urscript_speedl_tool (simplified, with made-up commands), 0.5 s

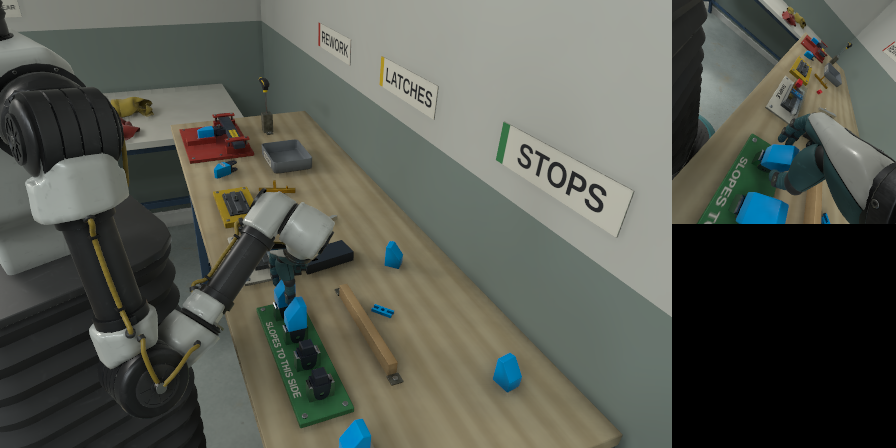R -88 629 782, -1 100 1, -35 -1 94, 44, tips 15 17 124, 24 77 125, 7 76 125, -10 41 66, -21 39 59. Base. Camera 710, 1 52 85, 100 -2 0

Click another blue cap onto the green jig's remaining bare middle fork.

speedl(in_tool([-0.076, -0.065, -0.082, 0.00, 0.05, 0.32]), a=5)
rq_move(125)
set_thumb([0.000, -0.003, 0.000])
set_index([0.000, 0.002, 0.000])
set_middle([0.000, 0.003, 0.000])
set_ring([0.000, 0.000, 0.000])
set_little([0.000, 0.000, 0.000])
set_base([0.000, 0.000, 0.000])
